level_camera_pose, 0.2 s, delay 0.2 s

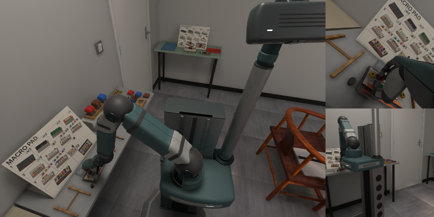R -398 911 483, -6 100 -3, -95 -5 32, 7, tips 18 31 106, 18 63 108, 6 43 74. Base. Camera 1691, 0 65 76, 100 -1 0
R400728371494600497405495532007t500500500i500500500m500500500 B500500500

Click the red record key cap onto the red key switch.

R400726371494600497405495532007
